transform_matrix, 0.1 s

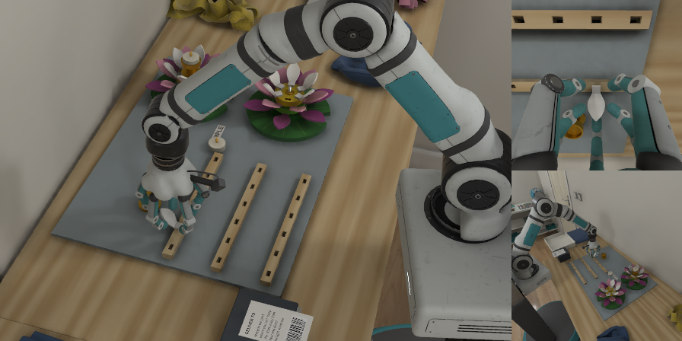R 595 -95 57, 0 0 -100, 94 34 0, 52, tips 0 -41 147, 39 -12 147, 15 21 147, -21 29 146, -25 -8 147. Base. Camera 429 962 1246, 0 -71 -71, -100 -3 3
matrix: -0.344 0.939 0.004 0.595 0.939 0.344 -0.003 -0.095 -0.004 0.002 -1.000 0.057; gripper: 0.052; thumb: 0.000 -0.041 0.147; index: 0.039 -0.012 0.147; middle: 0.015 0.021 0.147; ring: -0.021 0.029 0.146; little: -0.025 -0.008 0.147
base: 0.000 0.000 0.000

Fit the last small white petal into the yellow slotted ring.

matrix: -0.344 0.939 0.004 0.595 0.939 0.344 -0.003 -0.095 -0.004 0.003 -1.000 0.052; gripper: 0.053; ring: -0.021 0.030 0.146
